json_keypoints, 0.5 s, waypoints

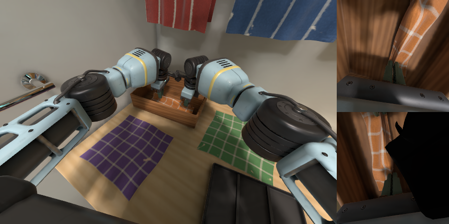R 685 24 44, 14 9 -99, 96 -24 11, 2. L 728 170 41, 13 7 -99, -97 24 -11, 5. Base. Head 12 45. Camera 216 17 442, 69 15 -71, 21 -98 0
{"right": {"points": [668.7, 13.1, 162.9, 674.1, 26.6, 43.2, 695.7, 21.2, 45.7]}, "left": {"points": [712.9, 160.8, 160.1, 716.4, 172.4, 40.1, 740.1, 166.6, 42.7]}, "base": [0.0, 0.0, 0.000], "head": [0.210, 0.785]}

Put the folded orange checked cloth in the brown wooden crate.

{"right": {"points": [672.8, 10.8, 150.5, 682.0, 23.6, 31.1, 701.2, 18.8, 33.8]}, "left": {"points": [716.7, 159.8, 147.5, 727.3, 169.6, 27.9, 746.5, 165.0, 30.9]}, "base": [0.5, 0.1, 0.000]}
